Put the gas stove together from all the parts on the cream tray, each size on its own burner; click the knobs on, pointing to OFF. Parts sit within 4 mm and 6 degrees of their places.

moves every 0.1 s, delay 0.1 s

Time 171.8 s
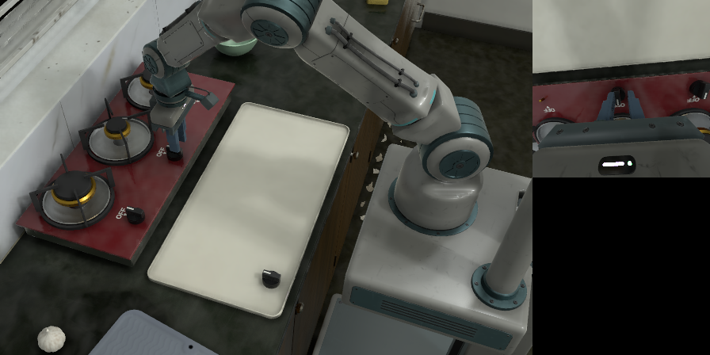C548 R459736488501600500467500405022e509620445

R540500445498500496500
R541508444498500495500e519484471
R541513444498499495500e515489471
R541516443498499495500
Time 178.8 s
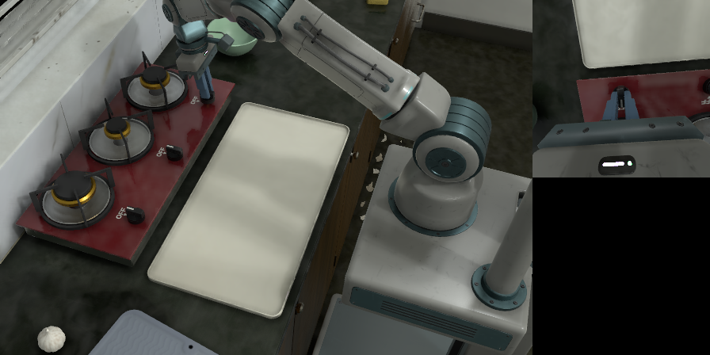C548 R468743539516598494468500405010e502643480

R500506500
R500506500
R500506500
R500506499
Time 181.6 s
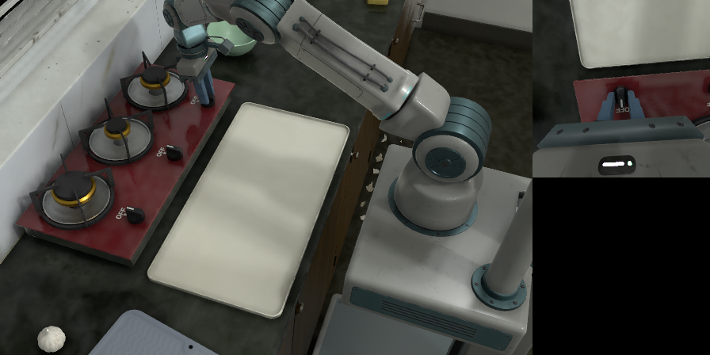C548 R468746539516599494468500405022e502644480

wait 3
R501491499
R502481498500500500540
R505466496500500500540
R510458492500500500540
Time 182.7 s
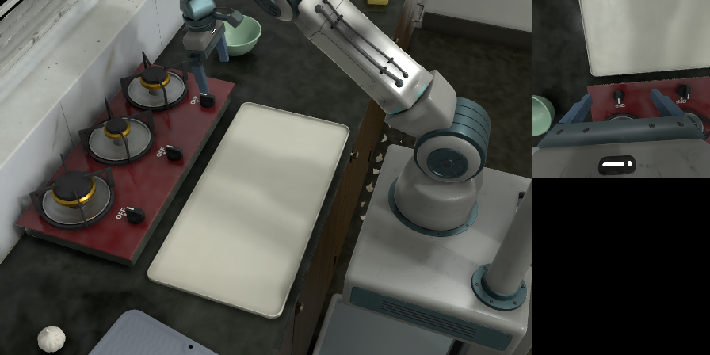C548 R475721533516598495468500405109e511625471

R508487493
hold
hold
hold
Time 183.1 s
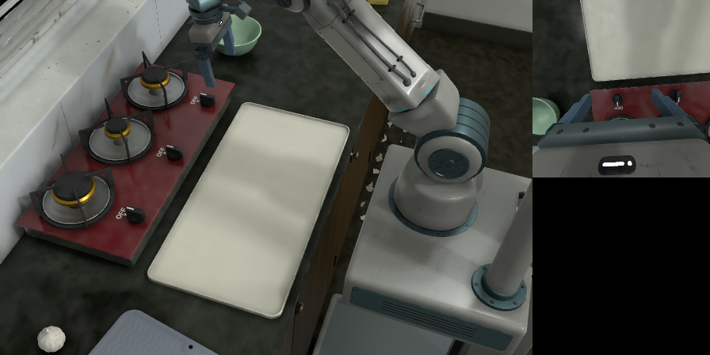C548 R477718531517598494468500405109e513622470

hold
hold
hold
hold
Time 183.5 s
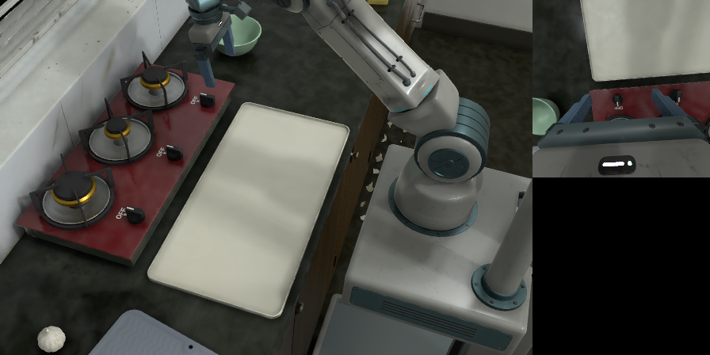C548 R477718531517598494468500405109e513622470

hold
hold
hold
hold
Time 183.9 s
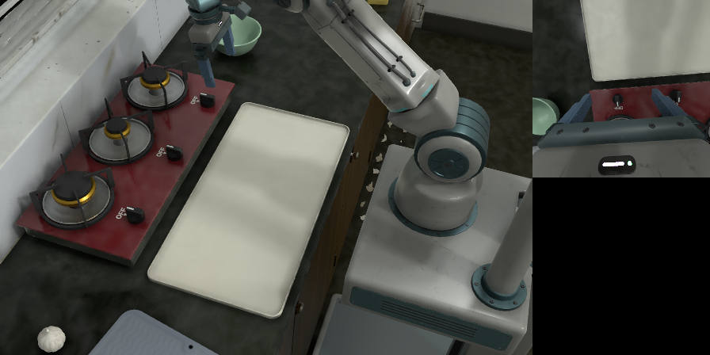C548 R477718531517598494468500405109e513622470

done
